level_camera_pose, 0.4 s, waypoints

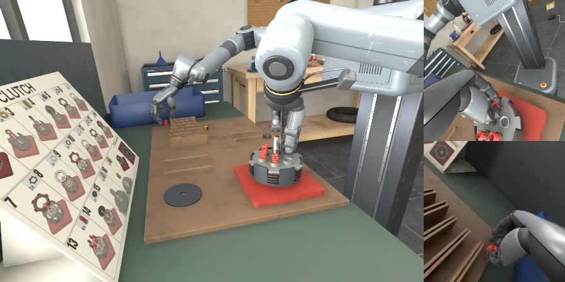R -197 272 902, 0 100 0, -94 0 -35, 19, tips 17 29 124, 25 65 125, 6 65 125, -13 40 67. L 153 212 466, 0 100 0, -33 0 -95, 3, tips 17 -37 123, 24 -57 125, 6 -56 124, -14 -43 56. Base. Camera 310, -2 38 92, 100 6 0
R451568475500600500406500465019t500500500i500500500m500500500r500500500 L538553366500600500467500405003t500500500i500500500m500500500r500500500 B500500500

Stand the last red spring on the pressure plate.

R451568476500600500406500465006t500507500i500495500m500493500 L538553366500600499467499405004t500501500i500499500m500499500r500501500
